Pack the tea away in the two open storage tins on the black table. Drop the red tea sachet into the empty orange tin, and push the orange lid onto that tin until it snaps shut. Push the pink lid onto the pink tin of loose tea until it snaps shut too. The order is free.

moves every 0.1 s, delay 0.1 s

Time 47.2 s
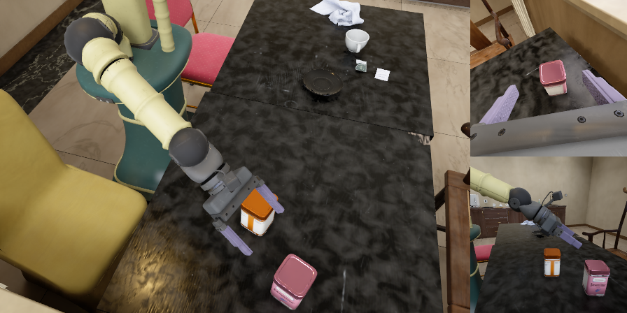C553 R515662323566556450439500420105e423606405

hold
hold
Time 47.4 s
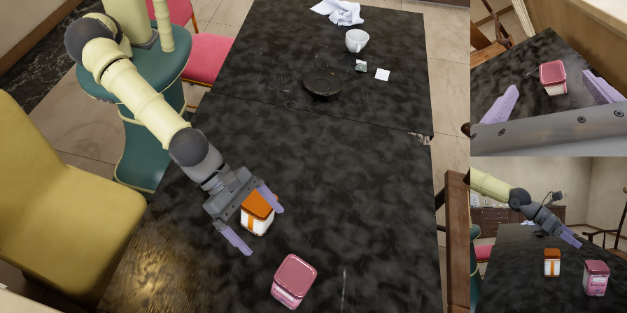C553 R515662323566556450439500420105e423606405

hold
hold
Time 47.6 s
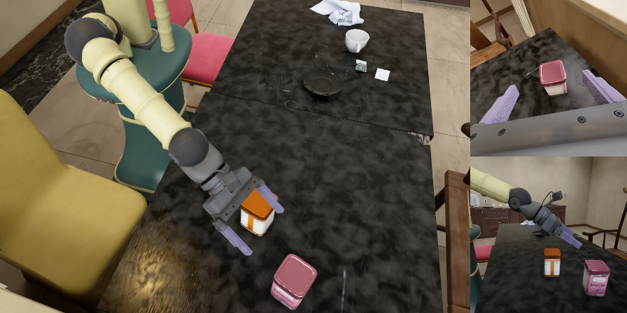C553 R515662323566556450439500420105e423606405

done
